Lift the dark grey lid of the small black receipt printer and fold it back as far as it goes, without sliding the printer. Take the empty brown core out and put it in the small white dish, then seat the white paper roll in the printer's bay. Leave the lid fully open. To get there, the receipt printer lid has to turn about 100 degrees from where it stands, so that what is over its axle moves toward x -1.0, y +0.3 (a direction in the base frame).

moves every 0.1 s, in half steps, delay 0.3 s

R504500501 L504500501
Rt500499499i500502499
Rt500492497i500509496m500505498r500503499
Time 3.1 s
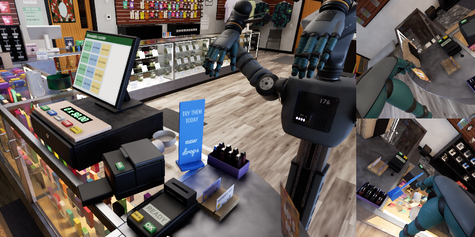C525 R543549457500600500431500428096t515488623i521606624m504606625r487607622l472604602e563538529 L582533399500600500569500573096t515512623i521394624m504394625r487393622l472396602e651511383

R504498499t498485492i500514492m500514492r500510495l499505497
Rt499480487i500521486m500516489r500514491l499511492
Rt499483487i500519485m500515488r500520485l498518484
Rt501490490m500511490l499514487
Rm500508493r500510492
Rl499505494
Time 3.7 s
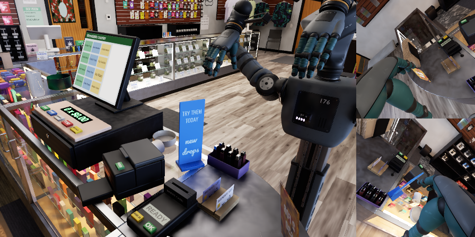C525 R543549456500600500431500428096t514474616i521618619m504618619r487615617l471609599e563538529 L582533399500600500569500573096t515512623i521394624m504394625r487393622l472396602e651511383

hold
R504494501t500499500 L504494499
R504482501r500500499e498482501 L504480499e498482501
R502464499e498466501 L504464501e500464500
R502452499e499454498 L504454501e498456501
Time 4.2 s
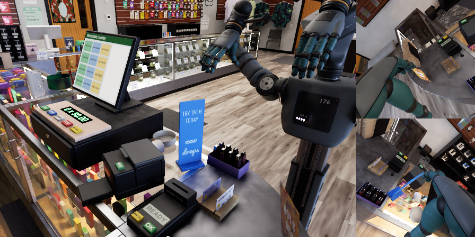C525 R543549456500600500431500428096t515464606i521630607m504630608r487631605l469625584e563538529 L582533399500600500569500573096t515512623i521394624m504394625r487393622l472396602e651511383

R504448501e503450497 L504448499e497456503
R504450501e501454498 L504450499e497458503
R504458499e499460498 L504458501e498460501
R504464499e498464501 L504464501e499462498
R504472499e495470503 L504472499e500462494
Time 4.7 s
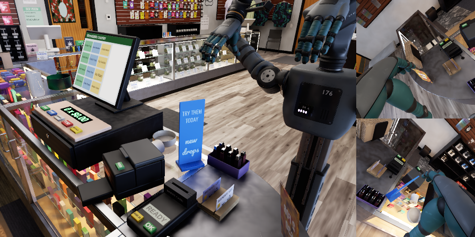C525 R543539457500600500431500428096t515463607i521630607m504630608r487631604l469625583e564529529 L582523399500600500569500573096t515512623i521394624m504394625r487393622l472396602e651502383

R504486501e494484502 Le500478494
hold
hold
hold
hold
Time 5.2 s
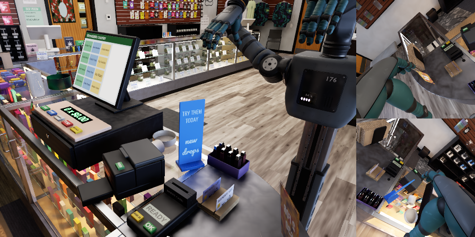C525 R543530456500600500431500428096t515463607i521630607m504630608r487631604l469625583e563520529 L582514399500600500569500573096t515512623i521394624m504394625r487393622l472396602e651493382

hold
R505500497498500499500
R506502492494502493500
R510504485490504484500
R514506476483506475500e496506501
R518508466477508467500e497508503
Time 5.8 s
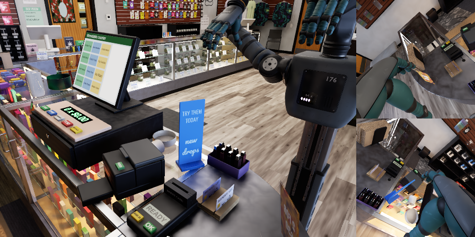C525 R543531456501600499431500428096t515463607i521630607m504630608r487631604l469625583e563520529 L582514399500600500569500573096t515512623i521394624m504394625r487393622l472396602e651493382

R521504461470510456500e493514504
R524500457465514447500e488518503
R522492451463518437500e488518503
R519484447462522425500e486520502
R510472446461528413500e484524500
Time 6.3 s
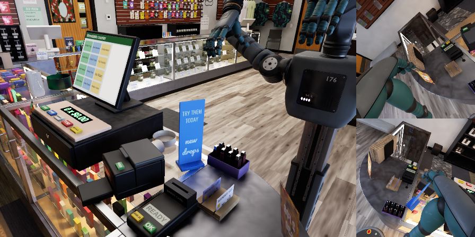C525 R548532447532592477427508432096t515463607i521630607m504630608r487631604l469625583e561522529 L582514399500600500569500573096t515512623i521394624m504394625r487393622l472396602e651493382

R496462447460532403500e484526500
R479454452461536392500e484528500
R456452458463538384500e484530500
R429458465467540374500e483530498
R400470473469542366500
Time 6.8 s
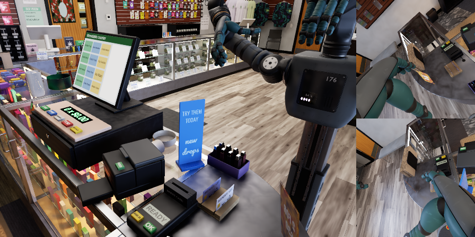C525 R551523431573529438433545442096t515463607i521630607m504630608r487631604l469625583e558528530 L582515399500600500569500573096t515512623i521394624m504394625r487393622l472396602e651493382

R372478486465542360500
R350482502459542362500e475544492
R339494516456542363500e472550489
R342522521454536365500e471546483
R352552518455532367500e470540479
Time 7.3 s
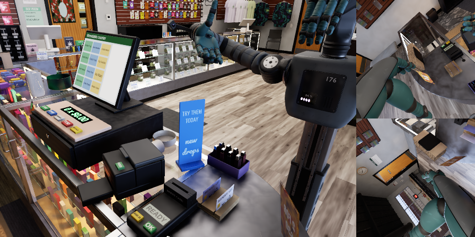C525 R521510423516437424495576435096t515463607i521630607m504630608r487631604l469625583e553537529 L582514399500600500569500573096t515512623i521394624m504394625r487393622l472396602e651493383

R371580511457528369500e468534473
R397598500461524376500
R423612489464524381500
R450618482470524388500e469516461 Le498500501
R474618478474524395500e469506463
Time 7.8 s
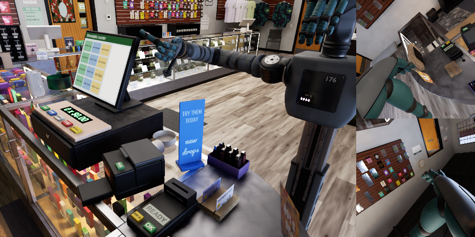C525 R476524428417461461536515408096t515463607i521630607m504630608r487631604l469625583e545548524 L582515399500600500569500573096t515512623i521394624m504394625r487393622l472396602e651493382

R491620475478528394500e472498458 Le497498503
R510610475486528408500e473496460
R522590482490526424500e480492464 Le496500499
R529576486495526433500e483492467 L504500501
R531560492499524442500e486490469 Le496500499
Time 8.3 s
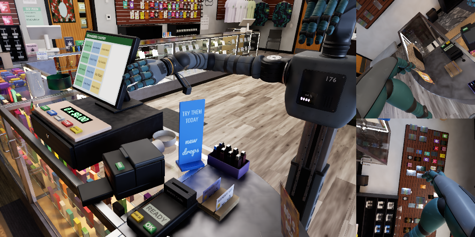C525 R465559423413547482502469405096t515463607i521630607m504630608r487631604l469625583e537552514 L582514399500600500569500573096t515512623i521394624m504394625r487393622l472396602e652493383

R532550496502522452500e487488473 Le496502499
R529538499502520462500e492488477
R525526500503518472500e493490481
R519516501503514481500e493494483
R515510502501508487500e495498489
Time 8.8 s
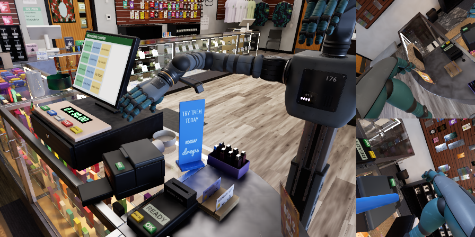C525 R474579421450587497463476410096t515463607i521630607m504630608r487631604l469625583e533549506 L582515399500600500569500573096t515512623i521394624m504394625r487393622l472396602e651492382

R511504501500504494500e498496494
hold
hold
hold
hold
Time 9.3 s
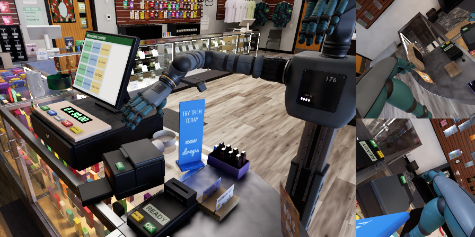C525 R478584421463593503452484414096t515463607i521630607m504630608r487631604l469625583e532548503 L582515399500600500569500573096t515512623i521394624m504394625r487393622l472396602e651493383

hold
hold
R506498500
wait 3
R498502492497512490500t500505505i500494505m500495505r500495505l502496505
R492508484497524480500t500511508i500489509m500490509r500490509l503491510
R491512480496526476500t500512509i500487510m500488510r500489510l502490511
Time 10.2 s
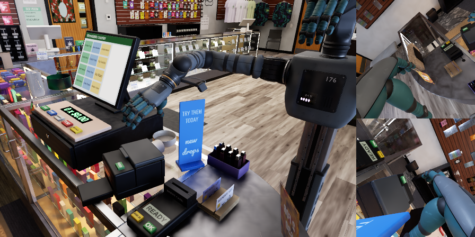C525 R478583421463593503452484414096t515463607i521630607m504630608r487631604l469625583e532548503 L582514399500600500569500573096t515512623i521394624m504394625r487393622l472396602e651493383

R489512480494528477500t500510507i500489508m500489509r500488509l501490509
R489512482492528479500t500506504i500494504m500494504r500494504l500495504
R492512484491528482500t500504502i500497502m500496502r500496502l500497502
R492514486491528480500t500501500i500497501m500497500
R490518486489526480500t500509503i500490504m500493502
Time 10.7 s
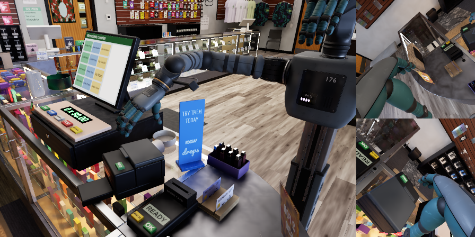C525 R475587417482598505432491427096t515476617i521616618m504617620r487617616l472613596e529547494 L582515399500600500569500573096t515512623i521394624m504394625r487393622l472396602e651493383

R493534487490524484500t500497498i501500500m500500501
R495546489493520487500t500502501i500502500m500501500
R498532494494512493500t500497499i500505498m500503499
R502510499t501500500
R504498501501500502500t500499500
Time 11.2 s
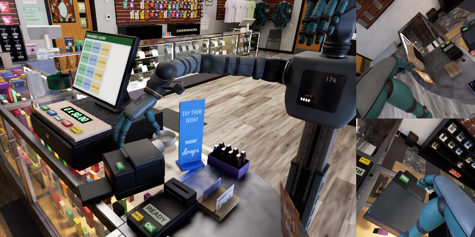C525 R473594413500600499416500446096t515481619i521610621m504612622r487615616l472612596e527548486 L582514399500600500569500573096t515512623i521394624m504394625r487393622l472396602e651493383

Rt500499500
R504498501
R503510505
R503522510t500501500r500499501l500500501
R502526508
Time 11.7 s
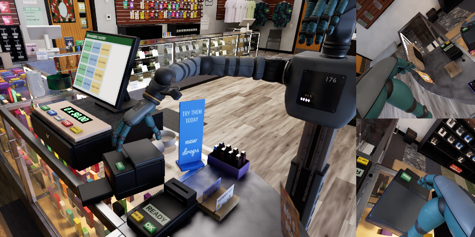C525 R473597412502600497414500449096t515480619i521613620m504614621r487615616l472612596e527550484 L582514399500600500569500573096t515512623i521394624m504394625r487393622l472396602e651493383

R503524503l500499501
R504518501
R504514501
R504508499
R504504501m500500501
